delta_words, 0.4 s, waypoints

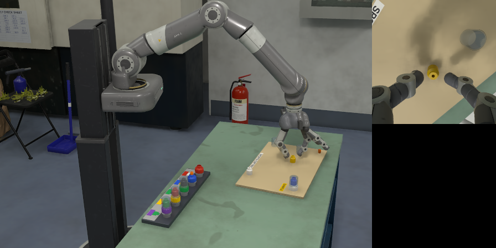R 396 844 1789, 3 100 1, 97 -4 22, 33, tips 0 -29 176, 30 122 159, 0 27 178, -30 124 157. Base. Camera 1718, -1 37 93, 100 3 0

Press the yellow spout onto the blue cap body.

R down 13 tipaway 0 close 14t500507500i500503497m500492500r500500500 B500500500
